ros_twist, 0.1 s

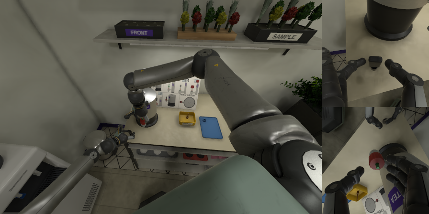R 579 -112 201, 16 -7 -99, 93 34 13, 47, tips 0 -33 145, 23 31 146, 0 32 147, -23 30 146. L 614 -5 44, 56 -56 -61, -71 -71 0, 39, tips 0 29 145, 23 -96 135, 0 -28 146, -23 -103 129. Base. Head -25 47. Camera 129 -33 780, 62 -28 -73, -42 -91 0

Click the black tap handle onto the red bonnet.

right_twist: {linear: {x: -0.106, y: -0.036, z: 0.053}, angular: {x: 0.00, y: -0.01, z: 0.09}}
right_gripper: {position: 0.046}
right_thumb: {thumb_x: 0.000, thumb_y: 0.000, thumb_z: 0.000}
right_index: {index_x: 0.000, index_y: 0.000, index_z: 0.000}
right_middle: {middle_x: 0.000, middle_y: 0.000, middle_z: 0.000}
right_ring: {ring_x: 0.000, ring_y: 0.000, ring_z: 0.000}
left_twist: {linear: {x: 0.000, y: 0.000, z: 0.000}, angular: {x: 0.00, y: 0.00, z: 0.00}}
left_gripper: {position: 0.039}
left_thumb: {thumb_x: 0.000, thumb_y: 0.000, thumb_z: 0.000}
left_index: {index_x: 0.000, index_y: 0.000, index_z: 0.000}
left_middle: {middle_x: 0.000, middle_y: 0.000, middle_z: 0.000}
left_ring: {ring_x: 0.000, ring_y: 0.000, ring_z: 0.000}
cmd_vel: {linear: {x: 0.000, y: 0.000}, angular: {z: 0.00}}
head: {pan: 0.00, tilt: 0.00}
